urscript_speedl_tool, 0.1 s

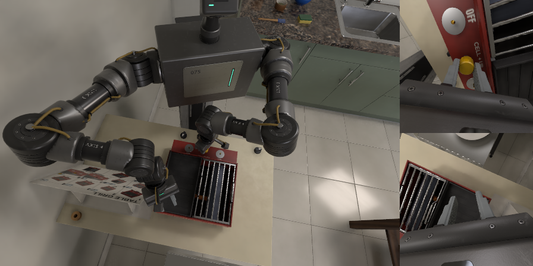R -82 769 79, 19 90 -39, -90 0 -44, 38. L 67 886 349, 0 100 0, -65 0 -76, 29. Base. Camera 1027, 4 90 44, 100 -5 0

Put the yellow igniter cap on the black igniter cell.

speedl(in_tool([0.000, 0.000, 0.000, 0.00, 0.00, 0.00]), a=5) # right
rq_move(166) # right
speedl(in_tool([0.003, 0.004, 0.024, 0.00, 0.00, 0.00]), a=5) # left
rq_move(255) # left
set_base([0.000, 0.000, 0.00])
